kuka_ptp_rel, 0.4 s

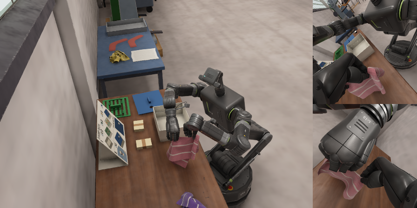R joints 129 -8 -83 45 112 -73 -8, 568 175 227, -1 0 -100, 41 91 0, 0, tips 13 38 125, 20 49 125, 4 49 125, -13 47 122, -28 49 110. L joints 117 43 -63 77 131 -112 -57, 472 216 229, 0 0 -100, 41 91 0, 0, tips 14 -38 125, 19 -51 126, 3 -49 126, -13 -48 122, -28 -49 109. Torso joints 134. Base. Camera 1220 1210 1356, -38 -72 -58, -86 51 -7

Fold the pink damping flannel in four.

R: PTP_REL {A1 1.12, A2 14.62, A3 2.95, A4 18.46, A5 0.08, A6 -2.63, A7 4.74}
L: PTP_REL {A1 2.16, A2 -6.43, A3 1.37, A4 5.62, A5 1.34, A6 6.61, A7 11.79}
